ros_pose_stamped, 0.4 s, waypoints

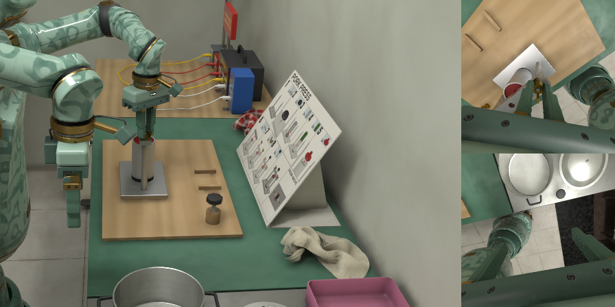R 279 -368 298, 0 0 -100, 0 -100 0, 110. L 425 134 191, 0 0 -100, -80 -60 0, 16. Base. Camera 329 -1328 875, 19 88 -45, 98 -17 8
right_pose: {position: {x: 0.2788, y: -0.3678, z: 0.2978}, orientation: {x: -1.000, y: -0.001, z: 0.001, w: 0.001}}
right_gripper: {position: 0.1100}
left_pose: {position: {x: 0.4249, y: 0.1337, z: 0.1910}, orientation: {x: -0.895, y: 0.446, z: -0.001, w: 0.002}}
left_gripper: {position: 0.0164}
base: {forward: 0.0000, left: 0.0000, turn_left: 0.000}

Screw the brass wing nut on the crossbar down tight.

right_pose: {position: {x: 0.2787, y: -0.3677, z: 0.2978}, orientation: {x: -1.000, y: -0.001, z: 0.000, w: 0.001}}
left_pose: {position: {x: 0.4242, y: 0.1340, z: 0.1905}, orientation: {x: -0.666, y: 0.746, z: -0.001, w: 0.002}}
left_gripper: {position: 0.0088}
base: {forward: -0.0001, left: 0.0000, turn_left: 0.000}
